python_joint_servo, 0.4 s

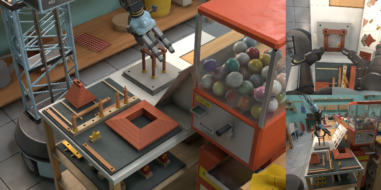R joints 6 33 10 114 20 33 -13, 658 93 1027, 1 27 -96, 100 -3 1, 53, tips 0 -39 176, 30 125 156, 0 37 178, -30 124 157. Torso joints 622. Camera 1872 -1013 2041, -59 52 -62, 68 74 -2
arm.servo_j([0.108, 0.582, 0.170, 1.993, 0.342, 0.578, -0.225])
arm.gripper.move(0.053)
arm.move_thumb(0.000, -0.039, 0.176)
arm.move_index(0.030, 0.125, 0.156)
arm.move_middle(0.000, 0.037, 0.178)
arm.move_ring(-0.030, 0.124, 0.157)
torso.move(0.622)

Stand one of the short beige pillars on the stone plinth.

arm.servo_j([0.121, 0.599, 0.108, 1.936, 0.273, 0.610, -0.229])
arm.gripper.move(0.035)
arm.move_thumb(0.000, -0.033, 0.176)
arm.move_index(0.030, 0.124, 0.157)
arm.move_middle(0.000, 0.028, 0.178)
arm.move_ring(-0.030, 0.124, 0.158)
